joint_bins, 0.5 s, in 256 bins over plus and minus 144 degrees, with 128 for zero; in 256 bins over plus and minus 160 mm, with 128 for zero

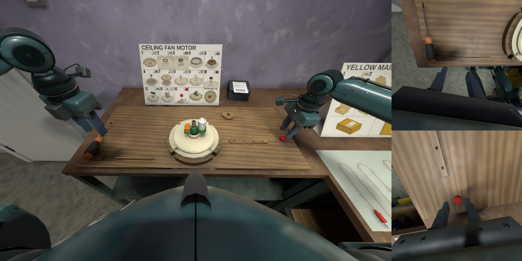R joints 78 66 -80 98 85 -89 -58, 456 -365 69, 0 1 -100, 100 -1 0, 36. L joints 130 68 -121 121 105 -88 33, 372 301 175, 0 0 -100, -26 -96 0, 44. Torso joints 387. Base. Head 0 48. Camera 108 0 463, 67 0 -74, 0 -100 0

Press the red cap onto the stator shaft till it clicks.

127 128 128 127 128 129 127 84 128 128 128 128 128 128 128 102 128 128 128 128 128 128
